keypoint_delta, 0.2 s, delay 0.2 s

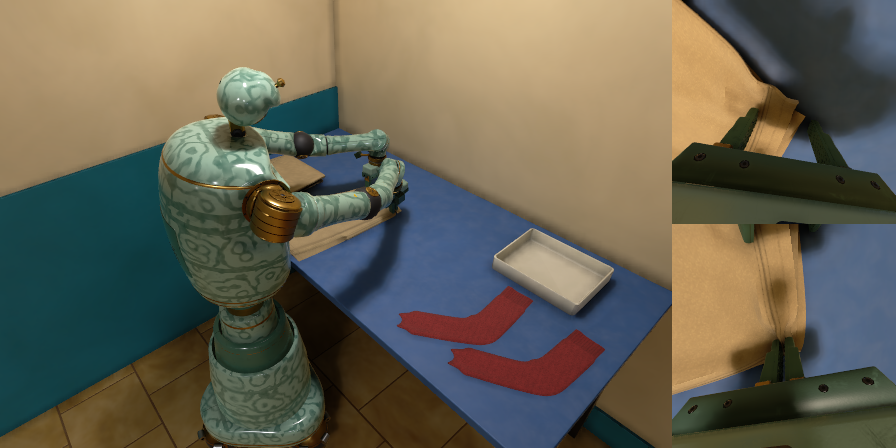R 178 958 1343, 10 95 30, 76 -26 59, 5. L 120 961 1472, -3 100 -7, 74 7 67, 70. Base. Camera 1778, -2 61 80, 100 4 0

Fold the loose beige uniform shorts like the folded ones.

R500501500504498504496501497 L500505500 B500500500
